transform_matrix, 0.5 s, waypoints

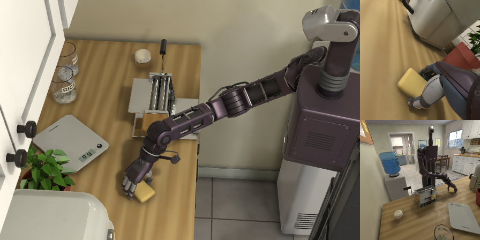R 522 84 13, 0 0 -100, 52 86 0, 59, tips 13 7 104, 17 83 105, 3 74 105, -10 75 102, -23 74 92. Camera 172 954 1335, 17 -66 -73, -96 -27 2
matrix: -0.856 0.517 0.000 0.522 0.517 0.856 -0.001 0.084 -0.001 -0.001 -1.000 0.013; gripper: 0.059; thumb: 0.013 0.007 0.104; index: 0.017 0.083 0.105; middle: 0.003 0.074 0.105; ring: -0.010 0.075 0.102; little: -0.023 0.074 0.092

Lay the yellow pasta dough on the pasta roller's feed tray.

matrix: -0.856 0.516 0.000 0.521 0.516 0.856 -0.001 0.084 -0.001 -0.001 -1.000 0.020; gripper: 0.044; thumb: 0.013 0.010 0.104; middle: 0.003 0.071 0.104; little: -0.023 0.076 0.092
